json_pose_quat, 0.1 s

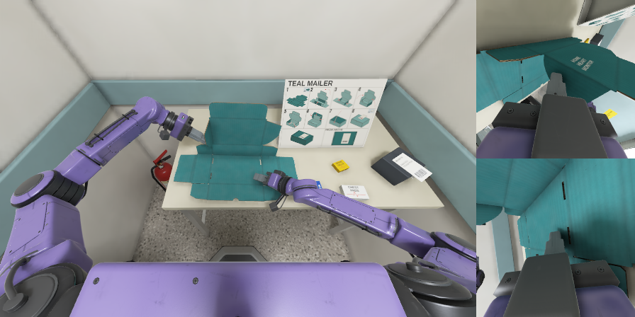R 440 -81 18, 54 65 -53, 4 -65 -76, 0. L 544 132 137, -13 -81 -57, 2 -57 82, 0. Base. Head 0 55. Camera 120 0 611, 57 0 -82, 0 -100 0
{"right": {"position": [0.440, -0.081, 0.018], "rotation": [0.406, -0.869, 0.101, -0.264], "gripper": 0.000}, "left": {"position": [0.544, 0.132, 0.137], "rotation": [0.461, 0.885, -0.022, -0.064], "gripper": 0.000}, "base": [0.000, 0.000, 0.000], "head": [-0.001, 0.961]}

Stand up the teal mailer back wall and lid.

{"right": {"position": [0.439, -0.081, 0.005], "rotation": [0.395, -0.877, 0.102, -0.255]}, "left": {"position": [0.490, 0.121, 0.119], "rotation": [0.461, 0.885, -0.019, -0.059]}}
